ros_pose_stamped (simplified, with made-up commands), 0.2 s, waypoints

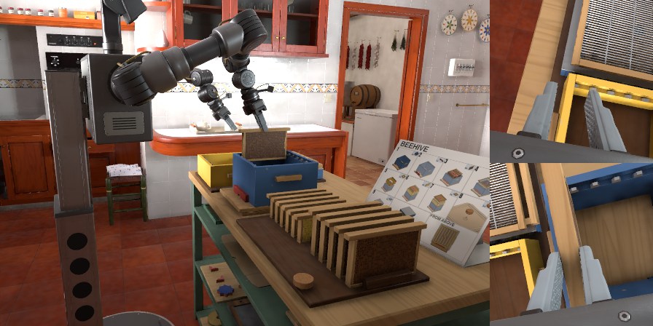R 594 -92 280, 42 -6 -91, -13 -99 0, 19. L 630 267 236, 61 -8 -79, -13 -99 0, 30. Base. Camera -128 -1323 470, 45 86 -23, 89 -46 1
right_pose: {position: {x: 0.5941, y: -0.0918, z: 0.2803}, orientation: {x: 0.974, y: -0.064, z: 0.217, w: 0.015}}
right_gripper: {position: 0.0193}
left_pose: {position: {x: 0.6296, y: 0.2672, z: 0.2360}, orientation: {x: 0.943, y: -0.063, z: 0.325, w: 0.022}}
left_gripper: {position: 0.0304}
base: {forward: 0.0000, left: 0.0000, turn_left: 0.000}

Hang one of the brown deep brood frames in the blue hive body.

right_pose: {position: {x: 0.5945, y: -0.0919, z: 0.2040}, orientation: {x: 0.974, y: -0.060, z: 0.218, w: 0.013}}
right_gripper: {position: 0.0000}
left_pose: {position: {x: 0.6297, y: 0.2678, z: 0.2355}, orientation: {x: 0.943, y: -0.069, z: 0.325, w: 0.021}}
base: {forward: 0.0000, left: 0.0000, turn_left: -0.001}
